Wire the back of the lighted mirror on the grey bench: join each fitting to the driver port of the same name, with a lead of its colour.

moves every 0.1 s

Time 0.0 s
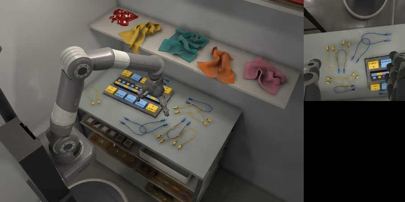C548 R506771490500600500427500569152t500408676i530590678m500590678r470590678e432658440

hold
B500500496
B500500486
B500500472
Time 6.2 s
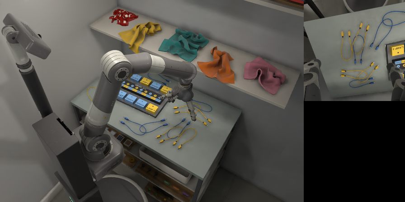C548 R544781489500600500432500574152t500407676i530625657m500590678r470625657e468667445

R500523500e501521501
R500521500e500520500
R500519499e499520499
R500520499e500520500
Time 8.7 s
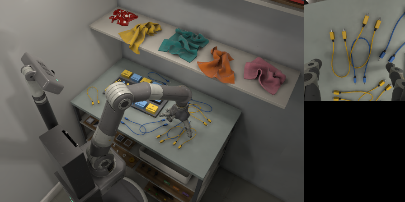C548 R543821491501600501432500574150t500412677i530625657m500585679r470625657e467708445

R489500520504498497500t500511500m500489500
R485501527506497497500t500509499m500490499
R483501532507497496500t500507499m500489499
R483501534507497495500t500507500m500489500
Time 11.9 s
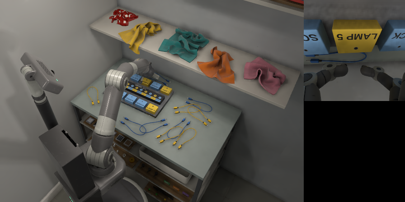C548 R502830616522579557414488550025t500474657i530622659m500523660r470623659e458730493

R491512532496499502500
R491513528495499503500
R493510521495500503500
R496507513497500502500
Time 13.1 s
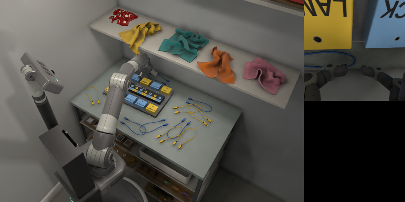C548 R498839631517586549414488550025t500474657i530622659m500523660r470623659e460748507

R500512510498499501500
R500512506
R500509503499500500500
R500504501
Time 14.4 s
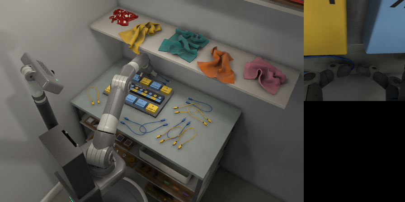C548 R498843634516587547414489550011t500481658i530621660m500514660r470622659e461754511

Rt500504500m500495500
Rt500504500m500495500
Rt500504500m500495500
Rt500504500
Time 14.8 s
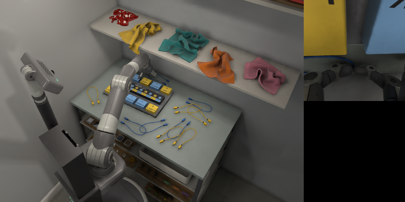C548 R498843634516587547414489550001t500485657i530621660m500509660r470622659e461755511

Rt500504500
Rt500504500
Rt500504500
Rt500500499m500498499
R500501500t500501499i500501499m500496498r500499500
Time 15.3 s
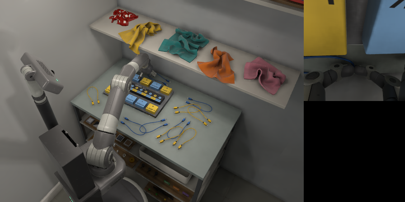C548 R498843634516587547414489550000t500488658i530621660m500508661r470622659e461755511

Rt500502498i500499500m500493496r500498501
Rt500505497i500497502m500489494r500497503
Rt500508496i500495504m500486492r500496503
Ri500494504r500495503
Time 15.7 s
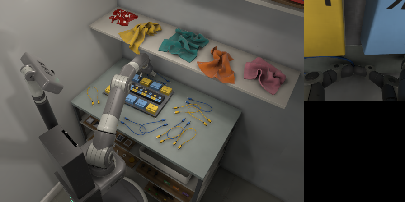C548 R498843634515587547414488550000t500488657i530616664m500506660r470615665e461754511

Ri500494505r500494504
Ri500494505m500486491r500492505
Ri500494504r500492505
Rr500492505
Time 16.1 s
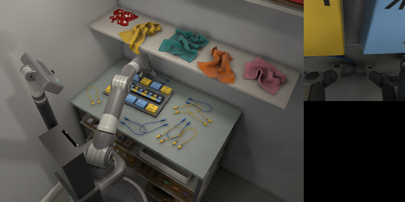C548 R497843634515587547414487550000t500488658i530613667m500506661r470606671e461754510

R502499499r500492504
R503495498r500494503
R505491495501500497500i500497502r500495502
R506489490503501496500r500495502
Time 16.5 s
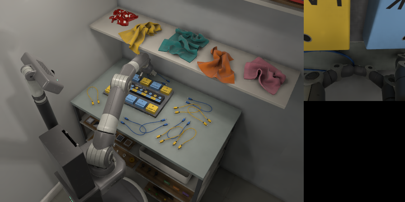C548 R499841632516586548414488550000t500488658i530605672m500506661r470598675e461752509

R505489488503501497500t500507496m500488492r500495502
R503490489503500497500t500504498i500503498m500492495
R503495492m500493496
hold
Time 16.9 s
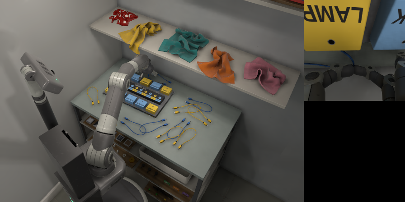C548 R500837628520584551414489550000t500488658i530604673m500506661r470595676e460744505

R500499500
R500499500
hold
hold
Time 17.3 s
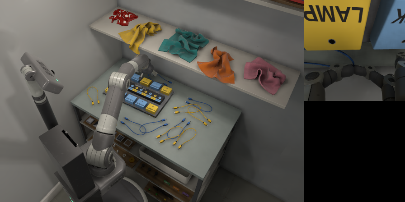C548 R500837628520584551414490550000t500488658i530604673m500506661r470595676e459744504

R503496497502501498500
R507491492504501497500
R510484485506501496500
R514481479508501494500
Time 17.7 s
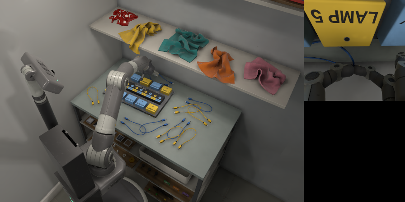C548 R504832624525578557414491551000t500488658i530604673m500506661r470595676e458738500

R513480472507500494500
R512482467505500495500
R511485464502500496500
R508487463501499497500
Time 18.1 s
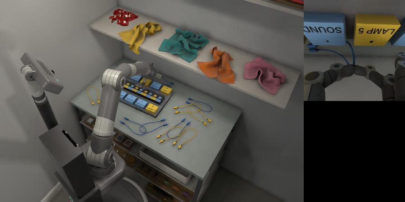C548 R509824609530572562413494549000t500488658i530604673m500506661r470595676e455725489

R504487462500499498500m500492495
R501487462499500498500t500505497m500490494
R496486464499500498500t500506496m500489493
R493484464498500498500t500507496m500488492
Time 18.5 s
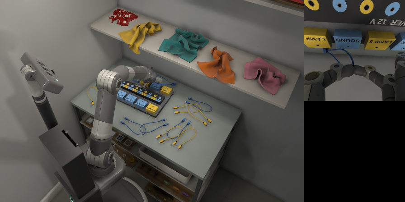C548 R508818592532571562413497549000t500488658i530604673m500506661r470594676e452715476

R492480466t500508495m500487491
R491477469498501499500m500486491
R489475472
R487473474498501500500
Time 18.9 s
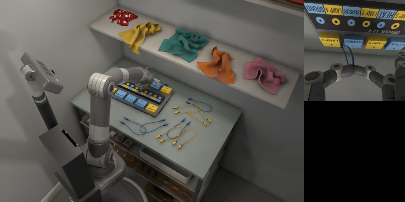C548 R504809580533572561413499549000t500488658i530604673m500506661r470594676e446707461

R486471474497502500500
R485471475496502501500
R482473476496501502500
R481474476496501502500
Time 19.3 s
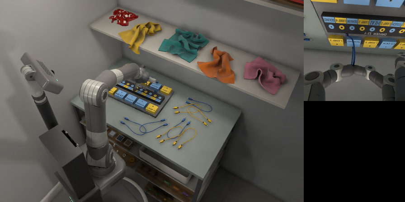C548 R496796567533575557414500551000t500488658i530604673m500506661r470594676e441703446

R478475476494501503500
R476477477493502504500
R474481478492502504500
R470484479490502505500
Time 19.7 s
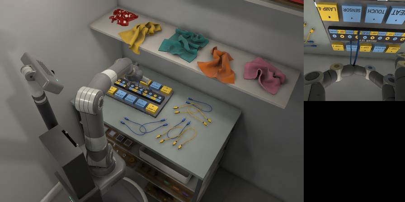C548 R486788558531581550415500553000t500488658i530604673m500506661r470594676e438701433

R467487479489503507500
R466491480488503508500
R465494481487503509500
R464497482486503511500
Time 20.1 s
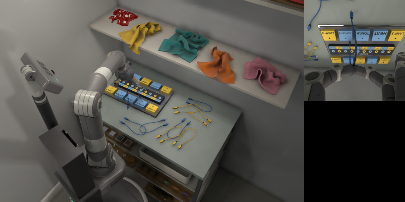C548 R469784547521592532418499557000t500488658i530604673m500506661r470594676e437701429

R466500483486503513500
R469502485487503513500
R476503489490502510500
R483502493493502507500
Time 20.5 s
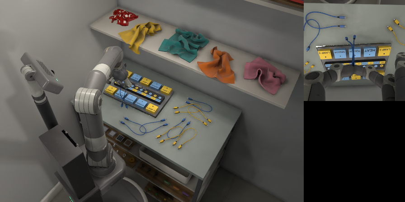C548 R457785541507598517420495560000t500488658i530604673m500506661r470594676e437701432

R491501497496501504500
R497500500498500502500t500506497m500490494
Rt500504498m500493496
hold
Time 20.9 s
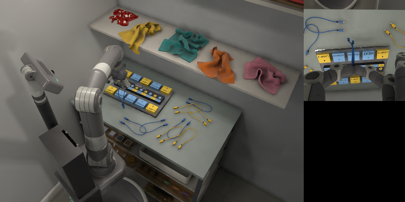C548 R456785540504599514421495561000t500488658i530604673m500506661r470594676e437701434

hold
hold
hold
hold
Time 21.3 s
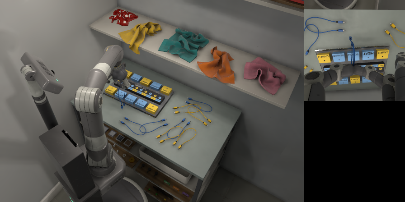C548 R456785540504599514421495561000t500488658i530604673m500506661r470594676e437701434

hold
hold
hold
hold
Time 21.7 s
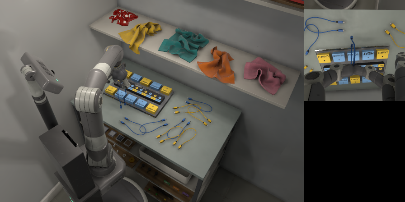C548 R456785540504599514421495561000t500488658i530604673m500506661r470594676e437701434

hold
hold
hold
hold
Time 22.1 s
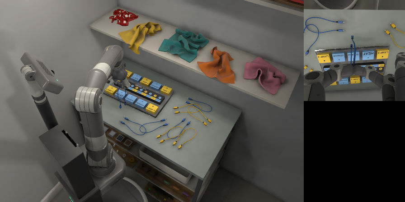C548 R456785540504599514421495561000t500488658i530604673m500506661r470594676e437701434

hold
hold
hold
hold
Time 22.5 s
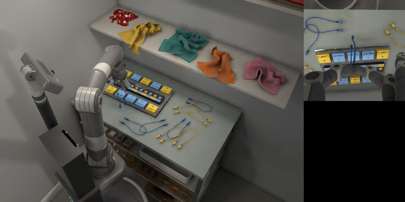C548 R456785540504599514421495561000t500488658i530604673m500506661r470594676e437701434

R497505495499501501500
R492512490498502502500
R485518489497503504500
R478522492496504505500
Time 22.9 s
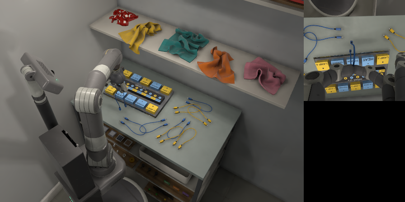C548 R452790537501599511423494563000t500488658i530604673m500506661r470594676e437701434

R472523505496505506500
R468522518496505506500m500492495
R468523527498504505500
R469524530500503503500t500505497m500491494
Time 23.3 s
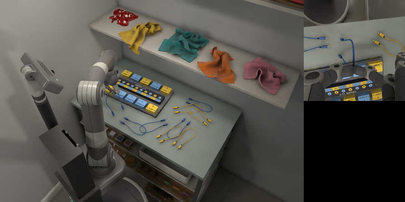C548 R439800544494600506428491569000t500488658i530604673m500506661r470594676e436702445

R470525530502502502500t500506497m500490494e492508532
R472527530503502502500t500507496m500489493e490509530
R474531527503502502500m500487492
R478534525503501502500t500508495m500486491
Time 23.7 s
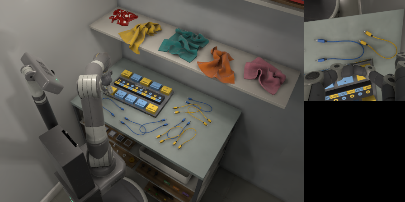C548 R425814558491599509431488571000t500488657i530604673m500506660r470594676e433706459

R481537523503501502500
R483538520503501502500t500508496
R487538515m500488492
R491537511502500502500
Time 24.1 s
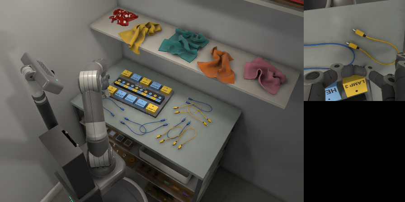C548 R418831566489599511432485571000t500489657i530604673m500506660r470594676e431712472

R494533508
R497527505t500504498i500499500m500493495r500493503
R499517502502500500500t500500499i500500499m500499498r500494503
R500510500i500506496r500504498
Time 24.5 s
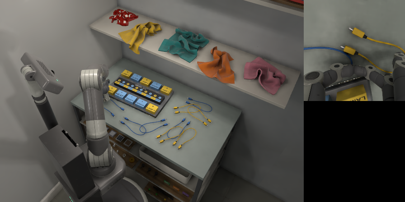C548 R416842568488599512432483571000t500488657i530599675m500507660r470590678e430716479

Rt500500499i500512492r500513494
Ri500514491m500498499r500515493
Ri500512492m500498499r500512494
Rr500508496
